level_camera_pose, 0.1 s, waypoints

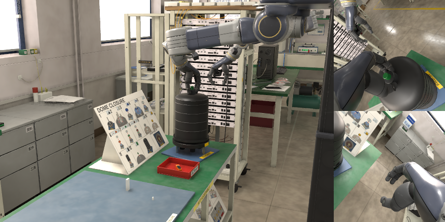R 265 315 1822, 0 100 0, -95 0 30, 40, tips 14 19 124, 24 74 126, 7 75 126, -10 40 66, -22 39 60. L 114 314 1592, 1 100 0, -69 1 -72, 24, tips 15 -28 124, 24 -66 125, 6 -66 125, -10 -43 56, -22 -42 51. Base. Camera 611, 0 25 97, 100 0 0
R566579705500600500405500530040t500500500i500500500m500500500r500500500l500500500 L529578648501600500431501428024t500500500i500500500m500500500r500500500l500500500 B500500500

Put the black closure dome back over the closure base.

R566579705500600500405500530041t500499500i500502500r500499499 L529579648501600500428501430010t502475491i498512496m500513495l501501501
